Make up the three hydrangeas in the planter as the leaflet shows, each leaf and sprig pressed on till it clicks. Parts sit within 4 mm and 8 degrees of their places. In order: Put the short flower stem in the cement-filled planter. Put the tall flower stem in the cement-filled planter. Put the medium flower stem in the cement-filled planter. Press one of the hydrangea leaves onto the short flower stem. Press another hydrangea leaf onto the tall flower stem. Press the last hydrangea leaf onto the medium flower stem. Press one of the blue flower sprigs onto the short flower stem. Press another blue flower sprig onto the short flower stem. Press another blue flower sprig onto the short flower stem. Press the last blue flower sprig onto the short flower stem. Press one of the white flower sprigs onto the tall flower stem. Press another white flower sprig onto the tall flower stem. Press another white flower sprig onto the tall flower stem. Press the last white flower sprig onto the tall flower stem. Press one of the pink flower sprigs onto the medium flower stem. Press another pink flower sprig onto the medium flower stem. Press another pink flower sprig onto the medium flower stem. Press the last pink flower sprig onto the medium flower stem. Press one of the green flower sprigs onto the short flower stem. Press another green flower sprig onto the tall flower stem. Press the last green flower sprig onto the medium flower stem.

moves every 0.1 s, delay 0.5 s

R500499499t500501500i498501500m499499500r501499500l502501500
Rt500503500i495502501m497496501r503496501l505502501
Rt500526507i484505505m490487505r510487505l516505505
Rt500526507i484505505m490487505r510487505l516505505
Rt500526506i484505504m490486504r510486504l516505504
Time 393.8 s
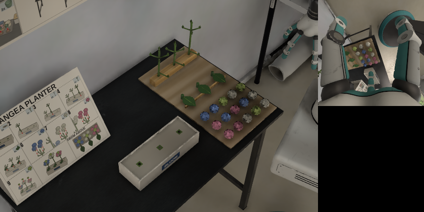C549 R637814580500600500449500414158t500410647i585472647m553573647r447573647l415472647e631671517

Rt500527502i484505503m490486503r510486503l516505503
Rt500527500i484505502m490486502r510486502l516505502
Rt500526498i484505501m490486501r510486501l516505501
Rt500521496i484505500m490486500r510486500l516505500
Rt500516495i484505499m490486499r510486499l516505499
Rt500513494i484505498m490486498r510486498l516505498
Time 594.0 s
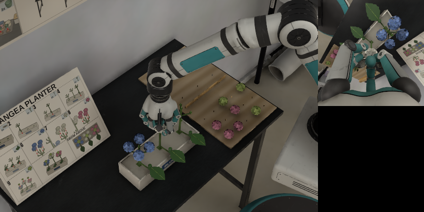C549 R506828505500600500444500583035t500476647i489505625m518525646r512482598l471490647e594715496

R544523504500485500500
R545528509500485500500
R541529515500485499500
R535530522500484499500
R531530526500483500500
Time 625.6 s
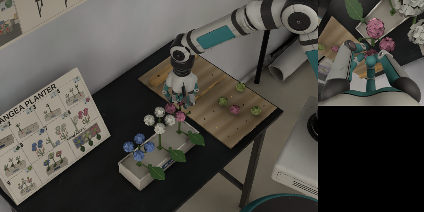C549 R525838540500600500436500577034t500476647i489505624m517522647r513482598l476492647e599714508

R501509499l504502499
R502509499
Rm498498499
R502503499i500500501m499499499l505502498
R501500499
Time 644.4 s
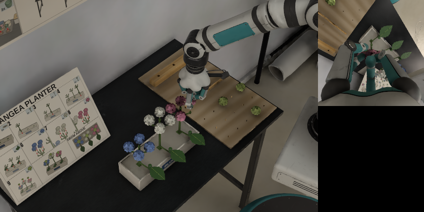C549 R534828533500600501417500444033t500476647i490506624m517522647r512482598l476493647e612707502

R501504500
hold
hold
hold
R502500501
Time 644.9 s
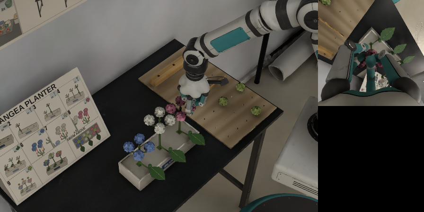C549 R534837533500600500417500444033t500476647i490506624m517522647r512482598l476493647e607709504

R502502502
R502504502
R502504501
R502507500
R502509500
R502508500m496498499l503503499
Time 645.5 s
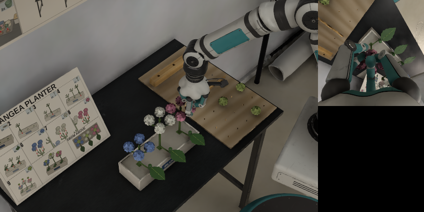C549 R535838534500600500417500444033t500476647i490506624m517522647r512482598l476493647e607710505

R501506500m496498499
R501504500
R501501500
R501498500
R501497500
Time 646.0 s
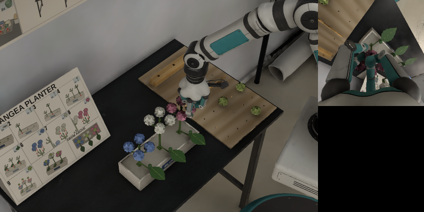C549 R535840534500600500417500444033t500476647i489507621m517521646r512482598l477492647e606710505

R501497500
hold
Rm496496498l504502499
hold
Rm502502500l497499500
Rm502503500
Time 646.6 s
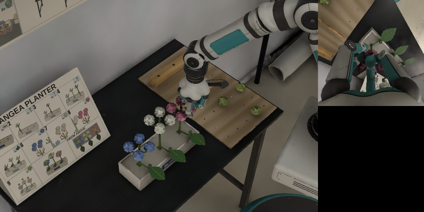C549 R535840534500600500417500444034t500476647i489507623m517522647r512482598l476493647e606710505

hold
Rl497500500
Rl497499500
Rm499500500
hold
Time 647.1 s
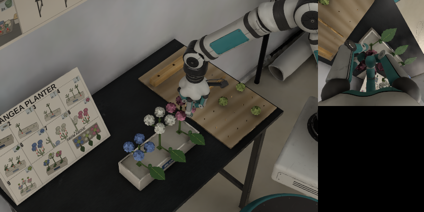C549 R535839534500600500417500444034t500476647i489507623m518523647r512482598l475492647e606710505

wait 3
R502489501
R503481501
R507483501500502500500
R512492500500505500500
R521502501500510500500
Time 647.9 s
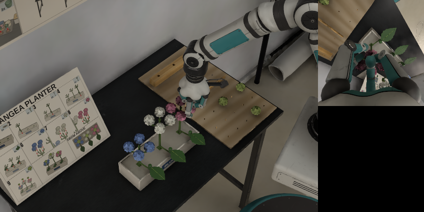C549 R535839534500600500417500444035t500476647i490507624m518525647r512482598l471491647e606710505

R530509501500514500500
R536513503500517500500
R537514505500518500500
R533515511500518500500
R528516517500518500500
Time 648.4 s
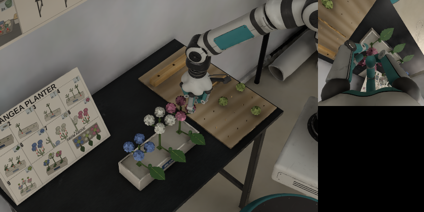C549 R537834534500600500415500447035t500476647i490507624m518525647r512482598l471491647e611708503

R521515523500518500500
R516515526500518500500
R512515530500518499500
R511515534500518499500
R510516535501518500500
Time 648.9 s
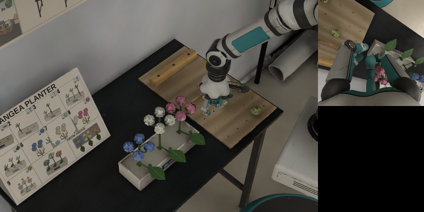C549 R555841537500600500402500478035t500476647i490507624m518525647r512482598l471491647e618706504

R510516535501518500500
R511516535500518500500
R510516535501518500500
R509515529501518500500
R507515522501517500500
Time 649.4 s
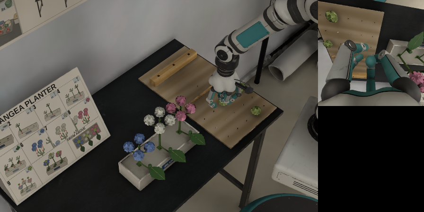C549 R563850552500600499401500512035t500476647i490507624m518525647r512482598l471491647e613709513

R506519518501512500500
R506524516500506500500
R504526511
R503524505
R501514501
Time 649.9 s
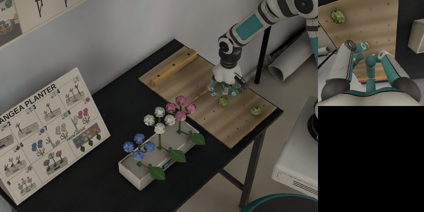C549 R568859570500600499410500544035t500476647i490507624m518525647r512482598l471491647e609715526

hold
R501499499
hold
hold
hold
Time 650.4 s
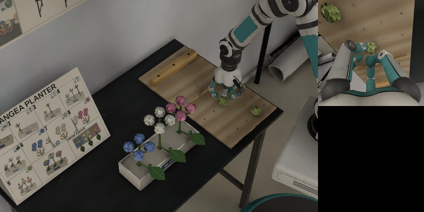C549 R570871576500600499414501551035t500476647i490507624m518525647r512482598l471491647e604722535

hold
R500500499
hold
R500499500
hold
R501499500
Rt500486500i499497503r500501505
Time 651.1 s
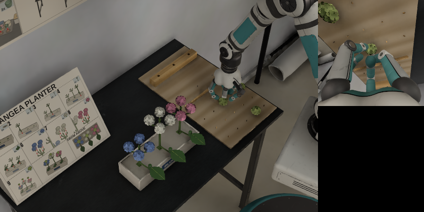C549 R570872575500600499414500551035t500476647i490507624m518525647r512482598l471491647e604722535

Rt500485500i499497502m500500499l500499499
Rt500485500
Rt500482500
Rt500481500
hold
hold
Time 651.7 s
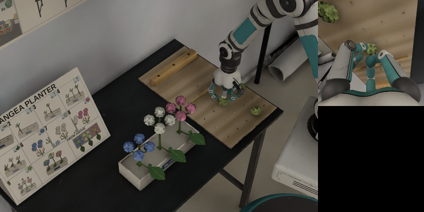C549 R570872575500600499414500551037t500473647i490506625m518525647r512482599l471491647e604722535

hold
hold
hold
R501508499501500500500
R502516499
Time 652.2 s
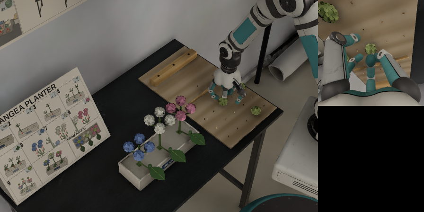C549 R570872575500600499414500551056t500445647i490504627m518525646r513482601l471490646e604722535

R502518499
R501515500
R501509500
hold
hold
hold
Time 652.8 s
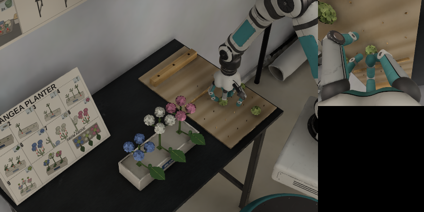C549 R570876575500600500414500551057t500443647i490504627m518525646r513482601l471490646e601725537

Rm499497501l503501501
hold
hold
Rm498498500l504501500
Rl504501499
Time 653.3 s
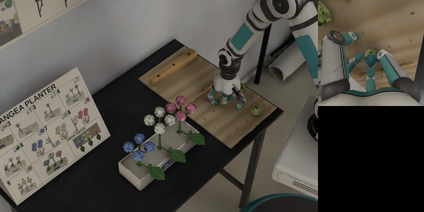C549 R570880575500600500414500551057t500443647i490504627m518525646r513482601l471490646e600727539

Rm498499499l503501499
Rm497498498l503502499
Rl505503498
Rm497497498
Rm496496498l505503498
Rl505504498
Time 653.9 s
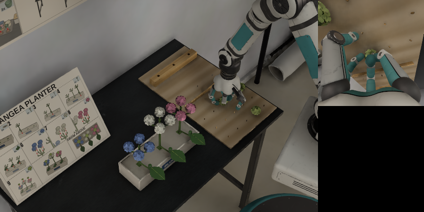C549 R570880575500600500414500551055t500443647i490504627m517522647r513482601l475491647e600727539

hold
R501497499
R501488499
R500476500
R501462500
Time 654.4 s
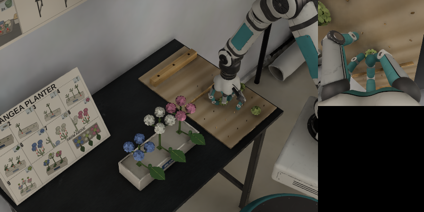C549 R570880575500600500414500551055t500443647i490504627m516522647r513482601l476492647e600727539

R501452499
R500447499
R499447498
R496448495
R491450491
